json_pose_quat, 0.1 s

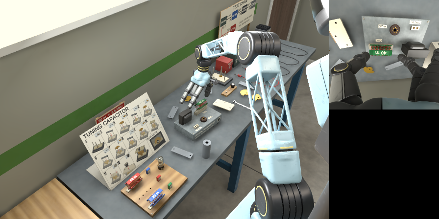R 728 -421 163, 0 3 -100, 2 100 3, 78, tips 0 -52 176, 30 125 157, 0 49 178, -30 125 156. Base. Camera -56 589 1095, 57 -53 -63, -70 -72 -3
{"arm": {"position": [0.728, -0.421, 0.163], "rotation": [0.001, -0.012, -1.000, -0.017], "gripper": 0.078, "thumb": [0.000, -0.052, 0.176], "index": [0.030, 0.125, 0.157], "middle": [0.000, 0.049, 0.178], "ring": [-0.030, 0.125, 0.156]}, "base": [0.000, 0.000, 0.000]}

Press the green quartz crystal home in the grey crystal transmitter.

{"arm": {"position": [0.709, -0.380, 0.171], "rotation": [0.003, -0.056, -0.998, -0.020], "gripper": 0.057, "thumb": [0.000, -0.040, 0.176], "index": [0.030, 0.124, 0.157], "middle": [0.000, 0.038, 0.178], "ring": [-0.030, 0.124, 0.156]}}
